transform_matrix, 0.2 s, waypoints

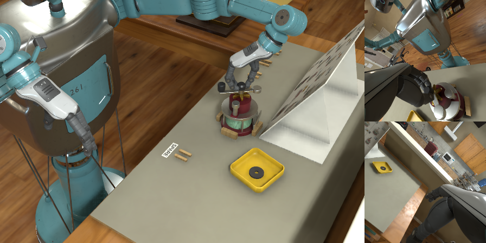R 433 -307 315, 0 0 -100, 100 0 0, 96, tips 15 -12 123, 21 106 124, 4 106 125. L 568 195 165, 0 -1 -100, 75 67 0, 16, tips 15 -32 125, 24 -63 125, 7 -64 126. Base. Camera 993 -702 944, -42 60 -68, 83 55 -3
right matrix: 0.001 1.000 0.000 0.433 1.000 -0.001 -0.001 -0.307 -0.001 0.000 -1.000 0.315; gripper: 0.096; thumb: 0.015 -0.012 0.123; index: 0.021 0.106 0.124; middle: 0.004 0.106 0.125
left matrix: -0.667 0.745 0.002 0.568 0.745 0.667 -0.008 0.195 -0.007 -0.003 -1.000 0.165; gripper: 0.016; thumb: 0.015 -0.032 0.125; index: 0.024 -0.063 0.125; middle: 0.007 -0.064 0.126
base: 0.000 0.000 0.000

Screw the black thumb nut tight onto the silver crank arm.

right matrix: 0.000 1.000 0.000 0.433 1.000 0.000 -0.001 -0.305 -0.001 0.000 -1.000 0.316
left matrix: -0.645 0.764 0.000 0.568 0.764 0.645 0.001 0.197 0.001 0.001 -1.000 0.164; gripper: 0.002; thumb: 0.015 -0.052 0.118; index: 0.021 -0.052 0.121; middle: 0.006 -0.052 0.121
